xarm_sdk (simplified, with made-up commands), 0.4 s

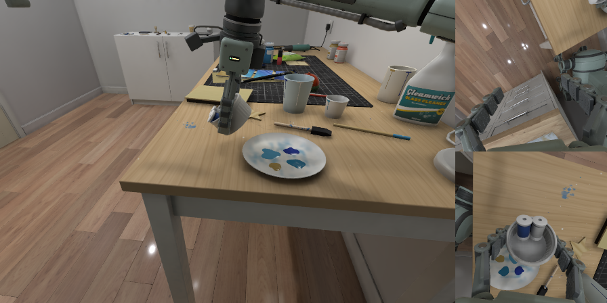R 549 223 77, 6 17 -98, 96 26 11, 83. L 348 498 277, 0 0 -100, 0 -100 0, 116. Camera 149 38 277, 76 35 -55, 42 -91 0
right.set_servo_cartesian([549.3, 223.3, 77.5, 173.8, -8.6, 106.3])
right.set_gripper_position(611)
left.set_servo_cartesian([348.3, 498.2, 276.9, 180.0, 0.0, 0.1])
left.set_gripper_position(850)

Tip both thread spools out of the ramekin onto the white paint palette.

right.set_servo_cartesian([567.5, 157.6, 76.9, 173.9, 5.8, 116.7])
right.set_gripper_position(502)
left.set_servo_cartesian([348.1, 498.1, 277.0, 180.0, -0.1, 0.1])
